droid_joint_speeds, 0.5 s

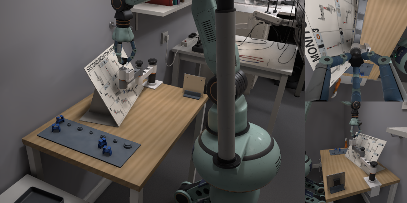R joints 9 9 96 1 65 -170, 448 -68 1049, 0 0 -100, -95 32 0, 29, tips 0 -22 146, 20 11 146, -20 12 146. Torso joints 225. Base. Camera -214 1012 1529, 37 -79 -48, -89 -45 5

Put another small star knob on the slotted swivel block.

[0.00, 0.02, 0.01, 0.00, -0.03, -0.02, 0.90, 0.000, 0.000, 0.000, 0.000, 0.000, 0.000, 0.001, -0.003, -0.002, 0.000, 0.000, 0.000, 0.000]
